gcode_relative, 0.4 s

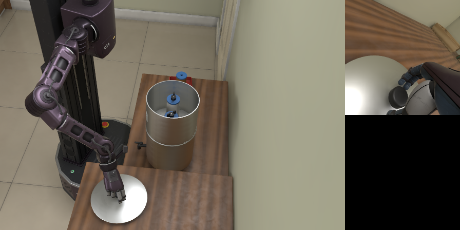R 402 -501 44, 0 0 -100, 72 -69 0, 46, tips 13 10 104, 20 69 105, 5 69 105, -8 34 56, -18 33 50. Base. Camera 841 -1196 1368, -22 64 -74, 93 38 4

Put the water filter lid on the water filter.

G91 G1 X0.3 Y-0.2 Z-0.6 A0.0 B0.0 C0.0 S14.0
M100 (thumb) 0.3 15.7 -2.0
M100 (index) -0.2 -10.9 -0.3
M100 (middle) 0.1 -11.7 -1.1
